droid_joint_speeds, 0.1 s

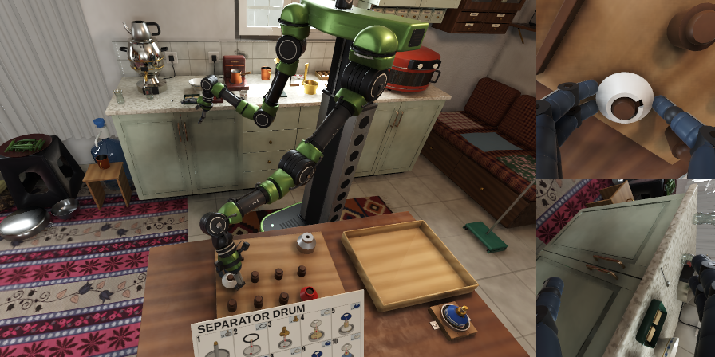R joints 50 11 107 0 -105 0, 445 -649 151, 50 -60 -62, 40 -47 79, 126, tips 0 -75 146, 12 74 147, -12 74 147. L joints 8 41 44 -40 -89 -83, 672 376 32, 0 0 -100, -23 97 0, 54, tips 0 36 145, 12 -36 147, -12 -35 146. Torso joints 597. Base. Camera 862 849 902, -43 -64 -64, -86 51 6

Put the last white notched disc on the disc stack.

[0.00, 0.00, 0.00, 0.00, 0.00, 0.00, 0.00, 0.000, 0.000, 0.000, 0.000, 0.000, 0.000, 0.000, 0.000, 0.000, -0.01, -0.31, 0.83, -0.02, -0.23, -0.13, 0.71, 0.000, -0.017, -0.004, 0.000, 0.013, -0.004, 0.000, 0.015, -0.005, 0.000, 0.000, 0.000, 0.00]
